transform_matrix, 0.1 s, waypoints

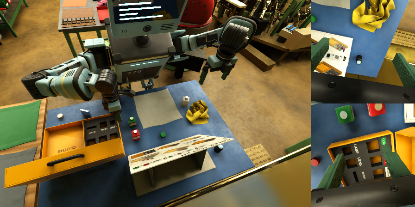R 437 -208 191, 5 6 -100, 100 0 5, 63. L 470 240 339, 0 0 -100, 0 100 0, 110. Base. Camera 864 -199 812, -56 24 -80, 32 95 6
right matrix: -0.007 0.999 0.052 0.437 0.998 0.004 0.060 -0.208 0.060 0.053 -0.997 0.191; gripper: 0.063
left matrix: -1.000 0.000 -0.001 0.470 0.000 1.000 0.000 0.240 0.001 0.000 -1.000 0.339; gripper: 0.110
base: 0.000 0.000 0.000

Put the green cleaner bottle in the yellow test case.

right matrix: -0.009 0.998 0.058 0.417 0.997 0.005 0.073 -0.160 0.073 0.059 -0.996 0.155
